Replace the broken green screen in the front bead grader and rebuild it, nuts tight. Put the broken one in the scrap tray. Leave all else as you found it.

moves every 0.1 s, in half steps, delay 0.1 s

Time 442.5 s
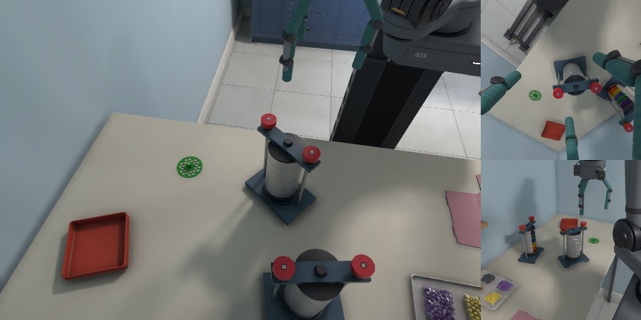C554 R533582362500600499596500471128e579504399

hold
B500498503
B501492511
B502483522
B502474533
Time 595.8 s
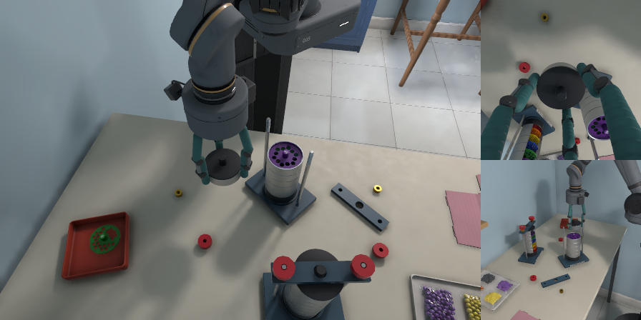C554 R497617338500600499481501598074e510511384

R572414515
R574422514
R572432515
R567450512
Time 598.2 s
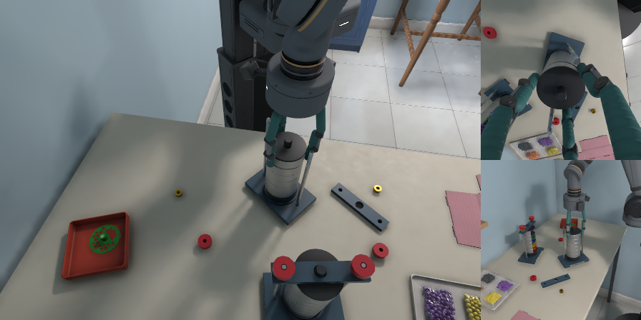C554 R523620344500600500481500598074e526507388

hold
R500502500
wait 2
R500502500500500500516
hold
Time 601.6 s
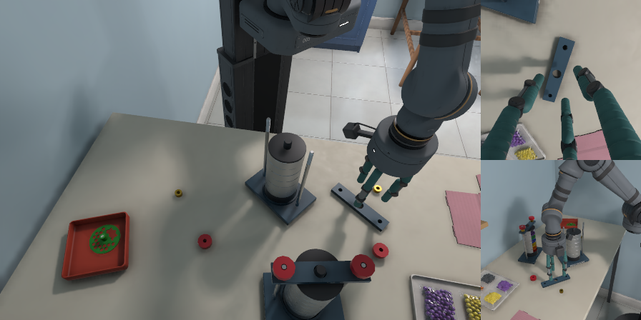C554 R571650335500600501481499598060e560526363

hold
hold
hold
R500512500500498500500
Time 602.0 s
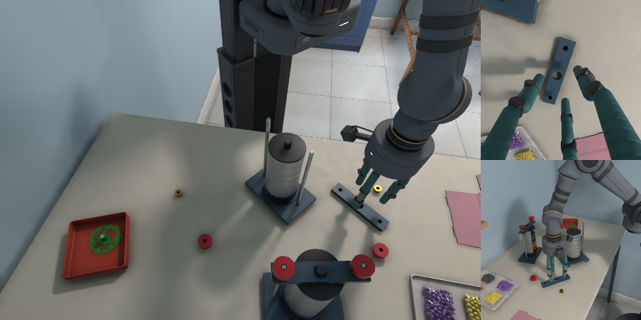C554 R571651335500600500481500598060e560526363

R499526498
R499534498
R499536498
R502530499497500499500
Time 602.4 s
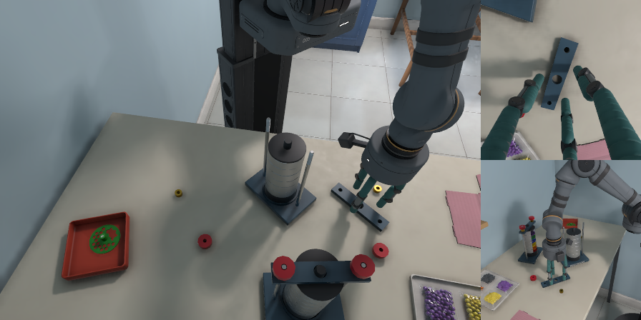C554 R571658335500600501481499598060e561531360

R502522499
R500512500
R500504500
hold
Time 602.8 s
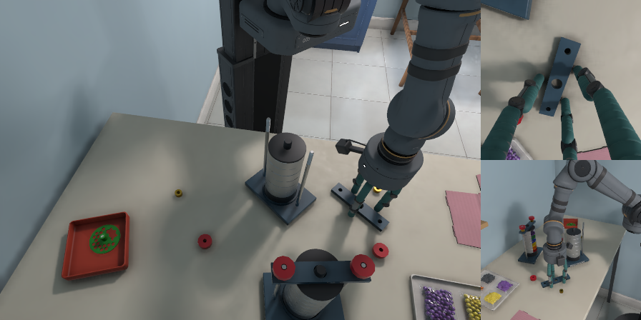C554 R571661335500600500481500598060e562533358

R500500500500500500470
hold
hold
hold
hold
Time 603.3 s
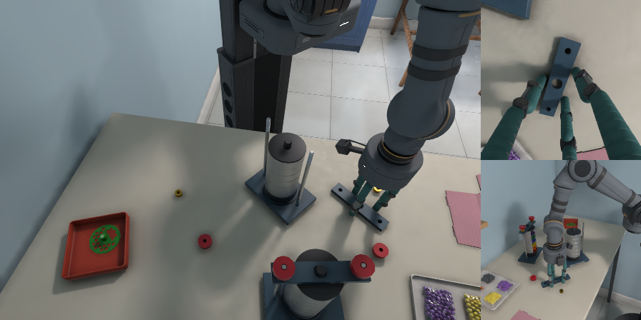C554 R571661335500600500481500598045e562533358

hold
hold
hold
hold
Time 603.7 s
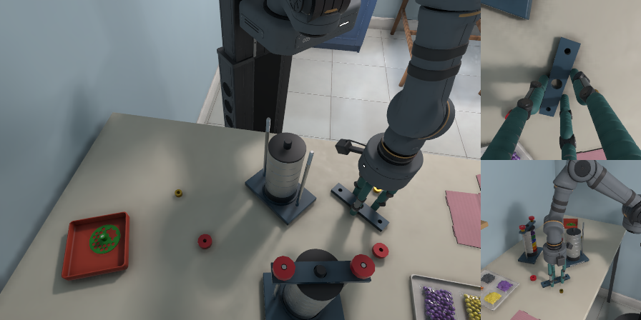C554 R571661335500600500481500598044e562533358

hold
R500490500
R498476501
R496460501
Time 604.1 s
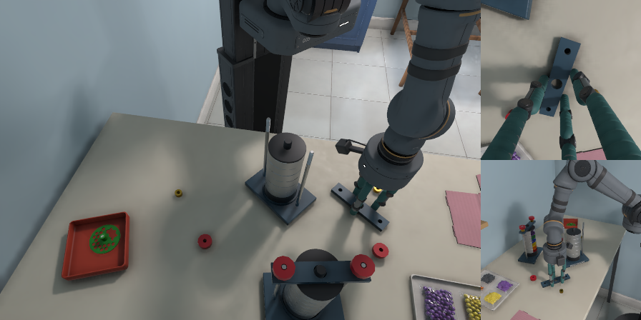C554 R571659335500600500481500598043e561531359

R493448505
R484432508
R472420511
R457412517
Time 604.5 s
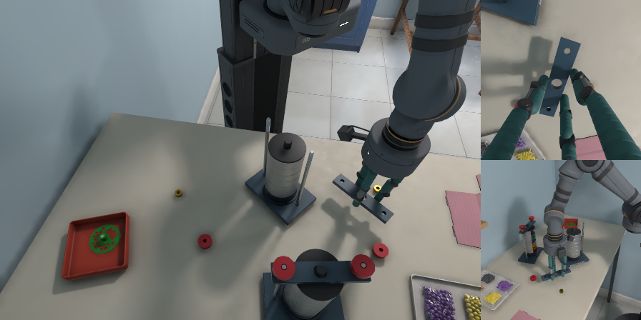C554 R568644336500600499481501598043e556521368

R445408519
R438408522
R437412525
R435412526e456464573
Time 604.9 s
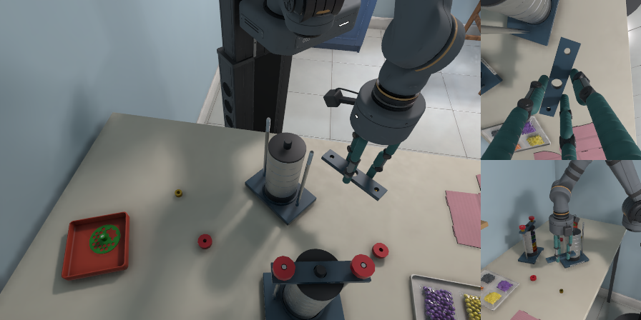C554 R557627340501600499481501598043e544510383

R433414526
R433418526
R432426524
R436438523
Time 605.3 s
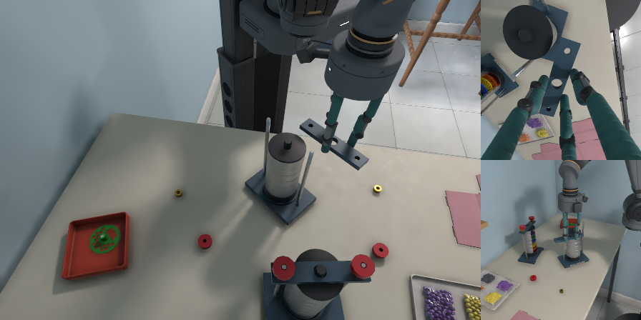C554 R541606347501600499480501598043e535504399

R445454519
R456474515
R466490511
R477506507
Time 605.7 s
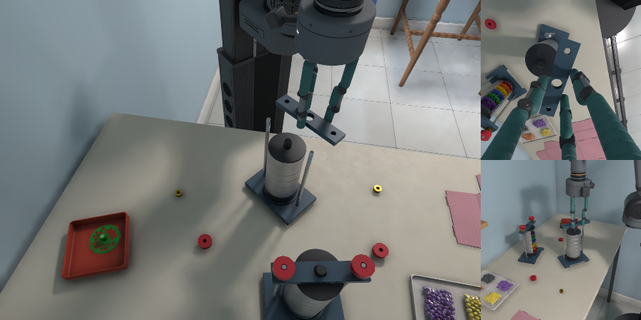C554 R532600350501600499480501598043e530504406

R487514505
R494510502
hold
hold
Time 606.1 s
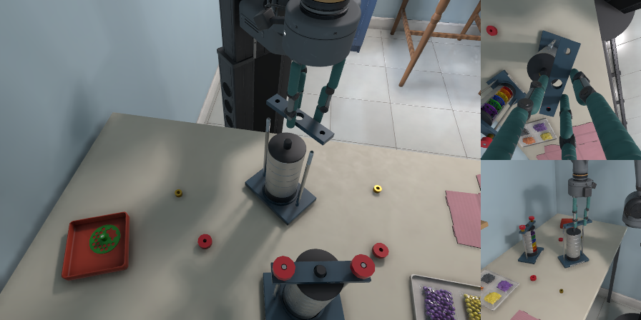C554 R529602351500600500481500598043e529504405

R497500493
R492500486501500502500
R486500482
R483500479500502500500
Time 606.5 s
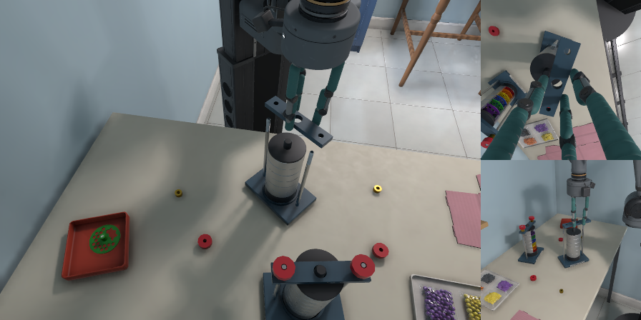C554 R528602348500600500480500598043e529504402

R484500481
R487502484
R494506490
R498508494
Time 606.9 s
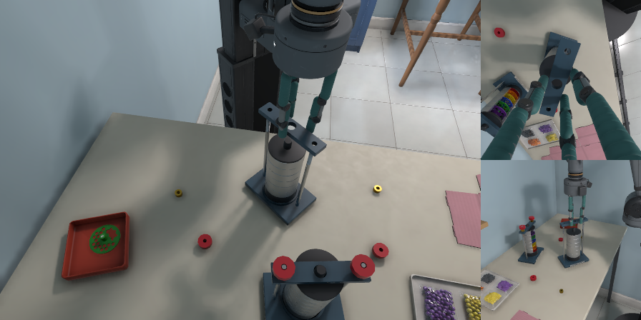C554 R525602345500600500481500598043e527505399

R500510500
R500508500
R500508500
R500510500
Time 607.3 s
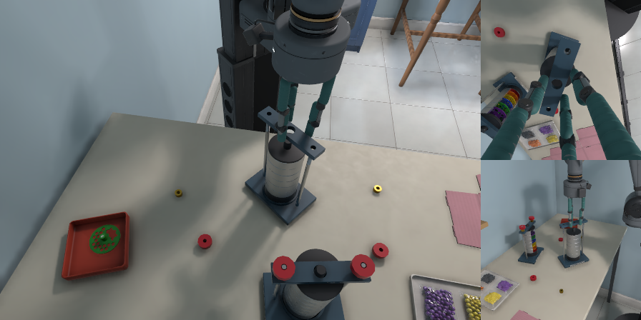C554 R525605345500600500481500598043e527505398

R500510500
R501508502
hold
R500502500
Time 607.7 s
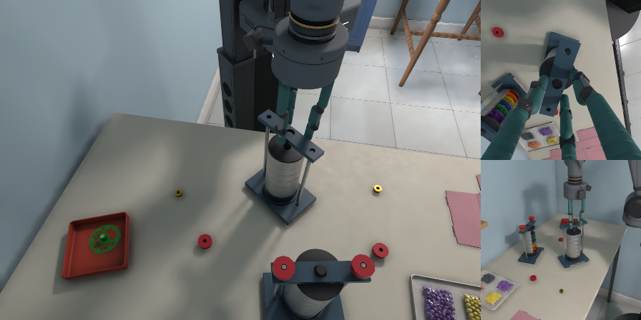C554 R525606345500600500481500598043e527505397

hold
hold
R500506500
R500514500
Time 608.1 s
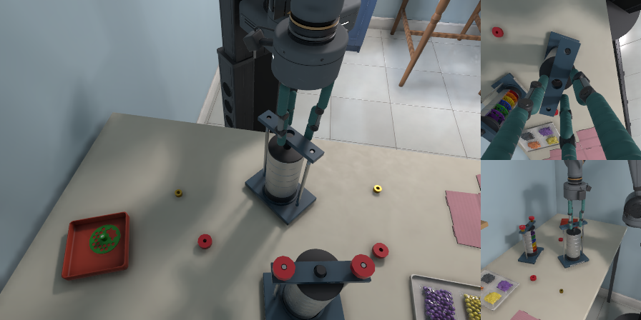C554 R525607345500600500481500598043e527505397

R500518500
R500518500
R500518500
R500518500
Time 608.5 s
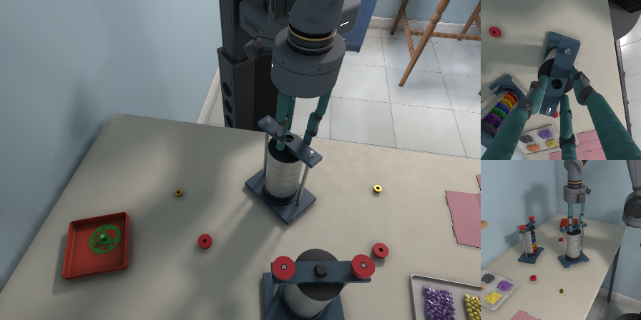C554 R525611345500600500481500598043e527505394

R500518500
R500516500
hold
hold
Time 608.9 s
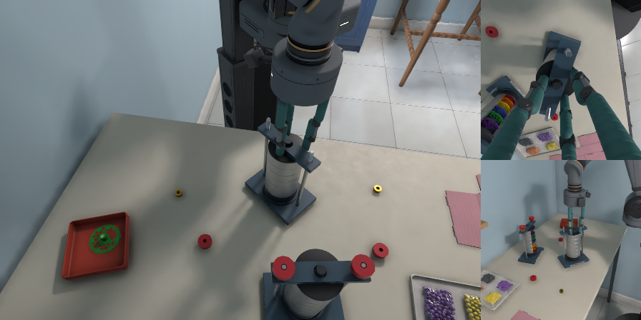C554 R525614345500600500481500598043e527506393

hold
R500502500500500500518
hold
hold
hold
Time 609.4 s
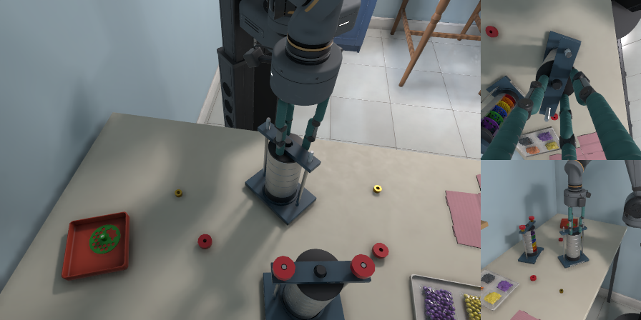C554 R525614345500600500481500598043e527506393

hold
hold
R500500500
hold
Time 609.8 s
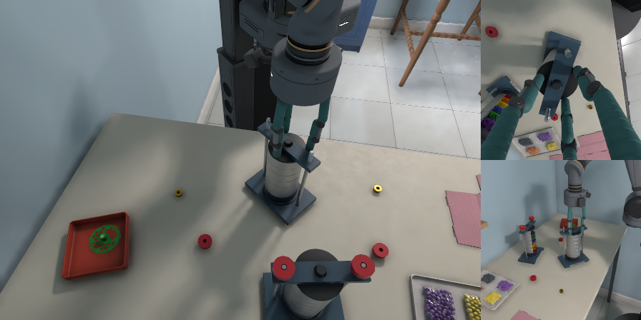C554 R525615345500600500481500598062e527506393

R500496500
R500484500
R500468500
R506450500500496500500
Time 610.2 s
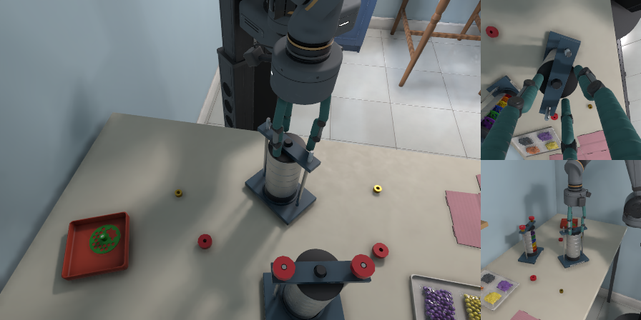C554 R525612345500600500481500598062e527505395

R515440500500492500497
R532454500502492499500
R549476500503492501494
R573506499501488502500
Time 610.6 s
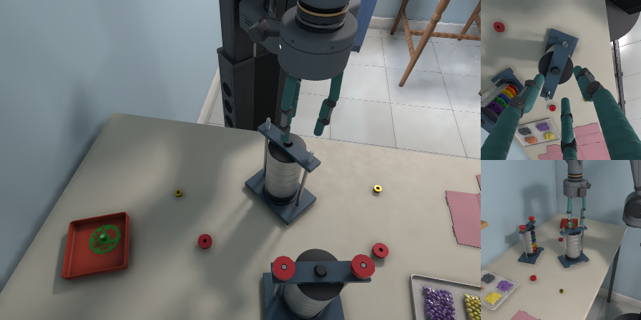C554 R532601345500600500476500597055e530504399

R590528499500486500494
R599548500500486500500
R599562500500484500492
R599572500499484498500
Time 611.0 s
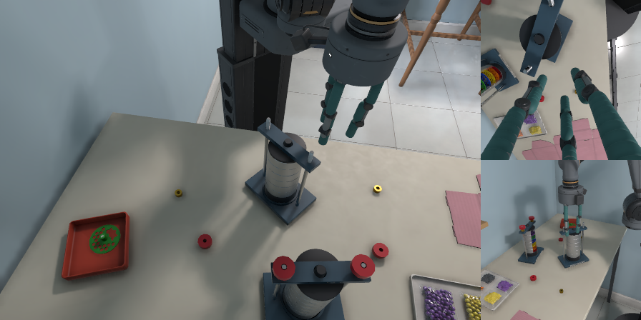C554 R549609345499600500467500594048e540506393

R597576501499484498492
R593578502499484498500
R590580499499484498493
R581588498499482498500
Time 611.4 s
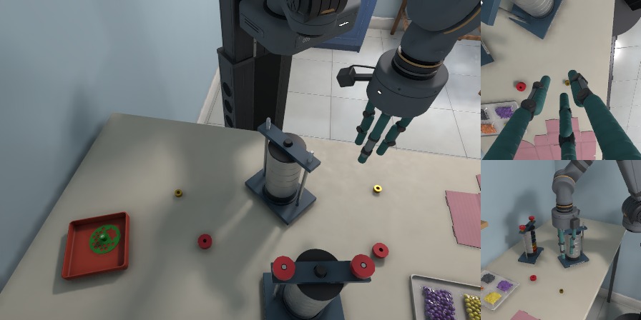C554 R570626345499600501456499590037e555512382

R570592498499484498500
R549586500499486496500
R528576500497488497500
R510558498497492499500
